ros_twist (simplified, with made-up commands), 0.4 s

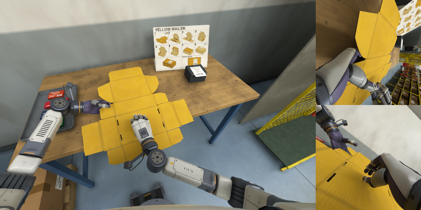R 482 102 49, 75 33 -58, 52 25 82, 9, tips 15 34 125, 21 58 126, 4 58 125, -12 59 122, -28 61 109. L 573 219 82, -14 -99 1, -73 11 68, 87, tips 15 5 124, 21 -98 126, 4 -98 125, -12 -99 122, -27 -96 107. Base. Head -2 49. Camera 129 -2 580, 66 -2 -75, -3 -100 0

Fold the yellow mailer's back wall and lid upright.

right_twist: {linear: {x: 0.034, y: 0.012, z: -0.060}, angular: {x: 0.03, y: -0.03, z: -0.01}}
right_gripper: {position: 0.007}
right_thumb: {thumb_x: 0.000, thumb_y: 0.000, thumb_z: 0.000}
right_index: {index_x: 0.000, index_y: 0.000, index_z: 0.000}
right_middle: {middle_x: 0.000, middle_y: 0.000, middle_z: 0.000}
right_ring: {ring_x: 0.000, ring_y: 0.000, ring_z: 0.000}
right_little: {little_x: 0.000, little_y: 0.000, little_z: 0.000}
left_twist: {linear: {x: 0.000, y: 0.000, z: 0.000}, angular: {x: 0.00, y: 0.00, z: 0.00}}
left_gripper: {position: 0.088}
left_thumb: {thumb_x: 0.000, thumb_y: 0.000, thumb_z: 0.000}
left_index: {index_x: 0.000, index_y: -0.002, index_z: -0.002}
left_middle: {middle_x: 0.000, middle_y: 0.000, middle_z: 0.000}
left_ring: {ring_x: 0.000, ring_y: 0.000, ring_z: 0.000}
left_little: {little_x: 0.000, little_y: 0.000, little_z: 0.000}
cmd_vel: {linear: {x: 0.000, y: 0.000}, angular: {z: 0.000}}
head: {pan: 0.00, tilt: 0.00}
